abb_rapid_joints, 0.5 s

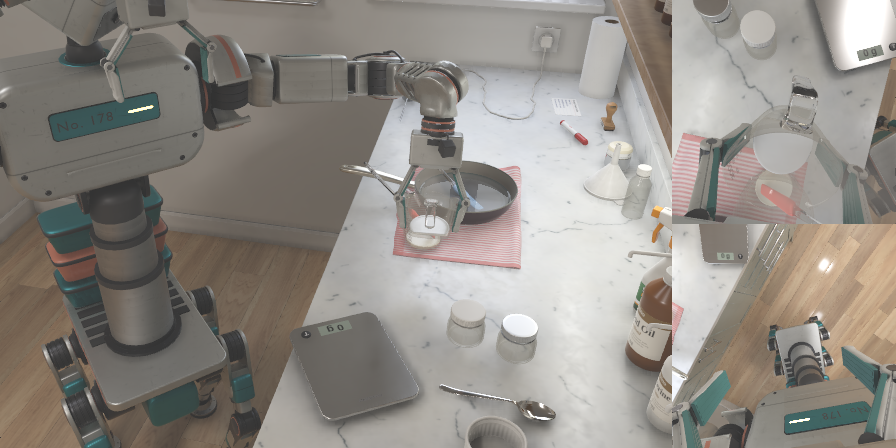R joints 142 -1 -83 75 -91 133 -143, 337 63 415, 0 0 -100, 0 -100 0, 144. L joints 80 72 -61 96 -123 112 128, 562 479 124, 22 -19 -96, -64 -76 0, 98. Torso joints 274. Camera 1398 -251 859, -71 43 -56, 53 85 0
T_ROB_R: MoveAbsJ [141.9,-0.7,-83.5,75.0,-90.7,132.7,-143.3], vmax, fine, tool0;
T_ROB_R: g_MoveTo 143.9;
T_ROB_L: MoveAbsJ [79.8,71.9,-60.7,96.4,-123.3,111.7,127.5], vmax, fine, tool0;
T_ROB_L: g_MoveTo 98.4;
Set_torso [274.3];

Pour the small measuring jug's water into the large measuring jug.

T_ROB_R: MoveAbsJ [141.9,-0.7,-83.4,75.1,-90.6,132.7,-143.2], vmax, fine, tool0;
T_ROB_L: MoveAbsJ [78.8,72.8,-59.8,97.3,-122.1,109.9,128.4], vmax, fine, tool0;
T_ROB_L: g_MoveTo 88.4;
